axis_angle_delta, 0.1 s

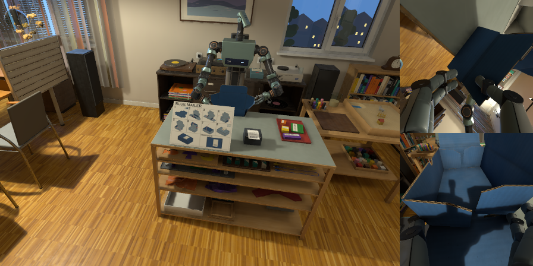R 598 -115 820, 1 87 -50, 100 0 2, 126, tips 0 -78 143, 12 96 132, -12 82 143. L 524 196 890, 26 -86 -45, 60 -22 77, 32, tips 0 25 145, 12 -24 147, -12 -24 147. Base. Camera 2477 37 1754, -83 -13 -54, -18 98 3

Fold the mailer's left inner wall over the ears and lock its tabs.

right position: 0.0 0.0 -0.3; rotation: 0.02 1.00 -0.09 0.9; thumb: 0.0 1.8 0.5; index: 0.0 -0.1 0.1; middle: 0.0 -2.4 0.8
left position: 0.5 -1.4 0.4; rotation: 0.43 -0.67 -0.60 8.5; gripper: 3.3; thumb: 0.0 0.1 0.0; index: 0.0 0.0 0.0; middle: 0.0 0.0 0.0
base: 0.0 0.0 0.0
